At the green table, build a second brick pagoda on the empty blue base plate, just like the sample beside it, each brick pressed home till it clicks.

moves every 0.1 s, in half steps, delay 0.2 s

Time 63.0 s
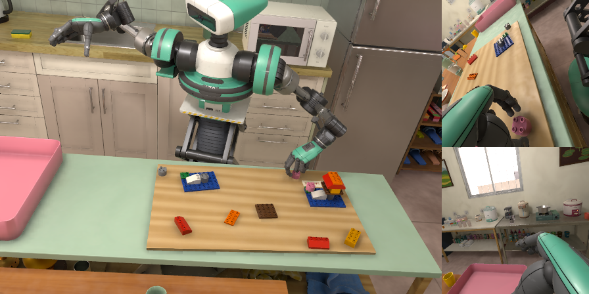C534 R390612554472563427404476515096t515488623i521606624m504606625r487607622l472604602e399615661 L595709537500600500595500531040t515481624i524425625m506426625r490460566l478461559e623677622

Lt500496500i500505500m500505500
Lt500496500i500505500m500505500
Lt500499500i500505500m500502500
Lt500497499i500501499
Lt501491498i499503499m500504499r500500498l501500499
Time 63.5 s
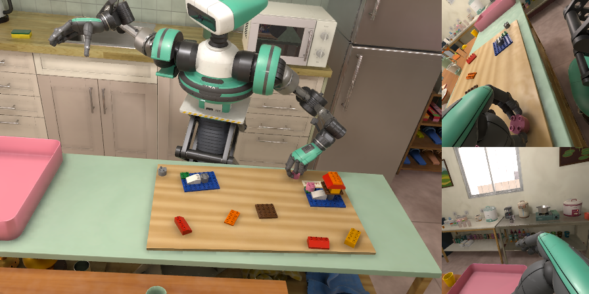C534 R390612554472563427404476515096t515488623i521606624m504606625r487607622l472604602e399615661 L595710537500600500595500531027t515475625i524433626m506432626r490460566l478461559e623677622

Lt502484496i499505498m500506497r500500497l501500497
Lt502484496i499507498m500507497
L499498499i499508498m500508497r500500497l501500497
L493490498t501485496r500500497
L483482493500498500500l500500498
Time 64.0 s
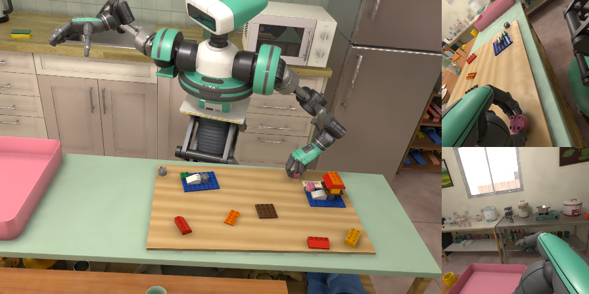C534 R390612554472563427404476515096t515488623i521606624m504606625r487607622l472604602e399615661 L595710537500600500595500531025t515473624i524433625m506433625r490460563l479461557e623677622

L464476486500496500500r500500497l500500498
L443472478500492500500e516492470
L424472471500490500500r500499497l500499498
L408474469500488500500
L401476470499488501500
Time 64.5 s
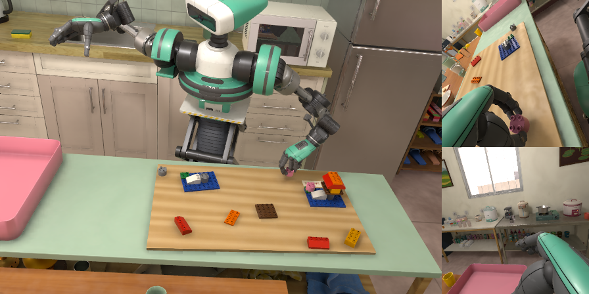C534 R390612554472563427404476515096t515488623i521606624m504606625r487607622l472604602e399615660 L584704532500600500593500536025t515473624i524433625m506433625r490460559l479460553e626676616

L398480472499486501500r500499499l500499499
L398482475499486501500
L399484477499486501500
L408488483500488503500r499499499l500499499
L416490486500490503500
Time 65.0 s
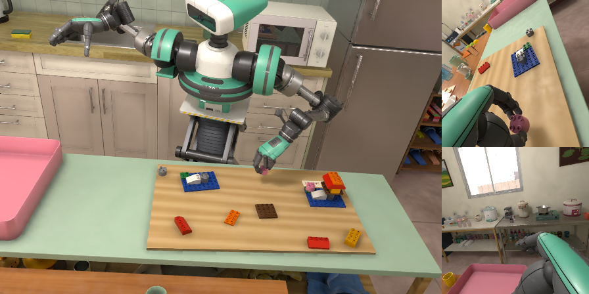C534 R390612554472563427404476515096t515488623i521606624m504606625r487607622l472604602e399615660 L559699525501600500589499546025t515473624i524433625m506433625r490458557l478459552e631672600

L423492488497490503500e496466420
L425494491496488501500e470524433
L421496492496488504500e446570441
L410496494494488505500e428584443
L400496495494488505500
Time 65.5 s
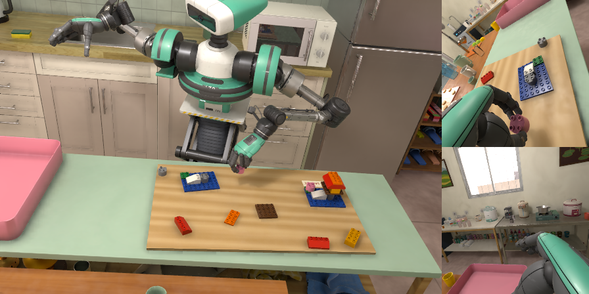C534 R390612554472563427404476515096t515488623i521606624m504606625r487607622l472604602e399615660 L537697522500600499584500555025t515473624i524433625m506433625r490458556l478458551e631664578

L395496499494488505500
L394500503496488504500
L393506506500486503500
L395512508504486499500
L412518509506490498500
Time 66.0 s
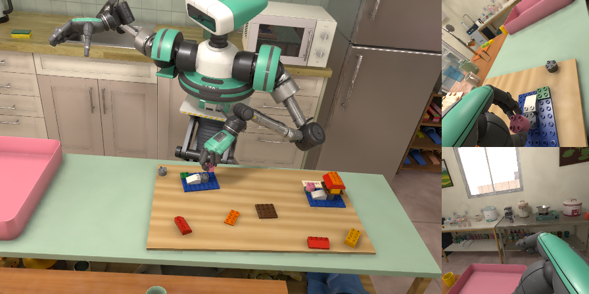C534 R390612554472563427404476515096t515488623i521606624m504606625r487607622l472604602e399615660 L510697521497600495577506564025t515473624i524433625m506433625r490458556l478458551e607685562

L430522508504492496500
L456524507503494497500
L479520503
L494514500
L500506500500500500500
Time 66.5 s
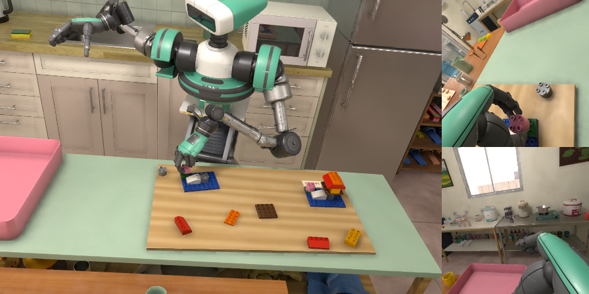C534 R390612554472563427404476515096t515488623i521606624m504606625r487607622l472604602e399615660 L491702523500600500571500570025t515473624i524433625m506433625r490458556l478458551e584692554

hold
hold
L501504504500504500500t500485496r500499500
L502508506500506500500
L503508503
L501506501500502500500
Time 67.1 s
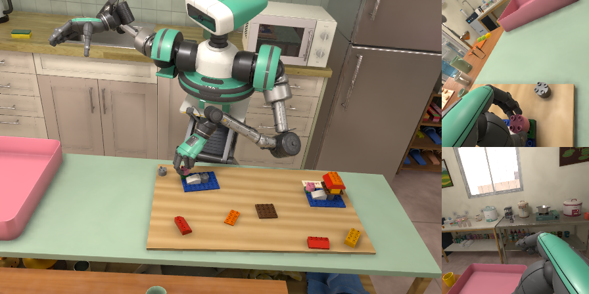C534 R390612554472563427404476515096t515488623i521606624m504606625r487607622l472604602e399615660 L491704523500600500572500570025t515473624i524433625m506433625r490458556l478458551e584692555

L500506500
L501506499
L501504499
hold
hold
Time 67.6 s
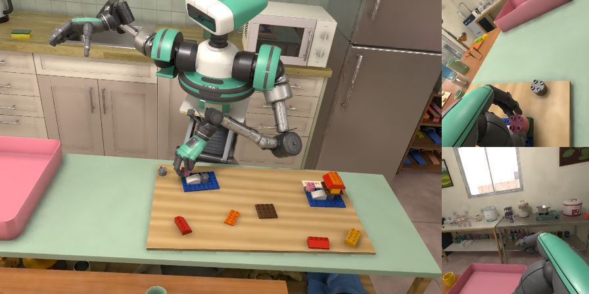C534 R390612554472563427404476515096t515488623i521606624m504606625r487607622l472604602e399615660 L491706524500600500573500568025t515473624i524433625m506433625r490457556l478458551e585693556

L500508500t501482495i499509498m500509497
L500514500t502473490i499513496m499513495
L501520501t503471490i498514496m499514495
L501524501t503471489
L501524499
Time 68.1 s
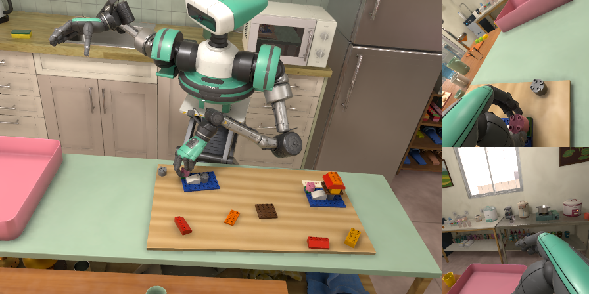C534 R391612554472563427404476515096t515488623i521606624m504606625r487607622l472604602e399615660 L491707524500600499573501568024t515472624i524434625m506434625r490457556l478458551e586693556

L501528499
hold
hold
L501514499
L501502499t503478493i499510497m500510496
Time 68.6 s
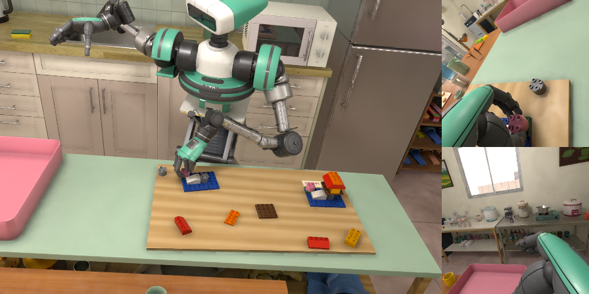C534 R391612554472563427404476515096t515488623i521606624m504606625r487607622l472604602e399615660 L491708524499600498573502568023t514472624i523434625m505434624r490457556l478458551e586693557

L501500499t501492498i500504499m500504499
L501498499t500501500i500499500m500499500
hold
Lt500501500i499498500m500498500
Lt500502500i499498500m500498500
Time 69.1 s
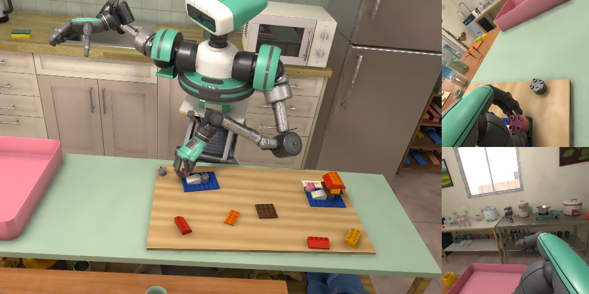C534 R390612554472563427404476515096t515488623i521606624m504606625r487607622l472604602e399615660 L491707524500600500573500568027t514475624i524433625m505432625r490457556l478458551e586693556

Lt500506500i500494500m500494500r500501501l500501501
Lt500508500i500493500m500493500r500500503
Lt500506500r500502506l500501504
Li500497500m501497500r500501504l501503505
L499496501t501501500r500503504l501502506
L499488501r500502503
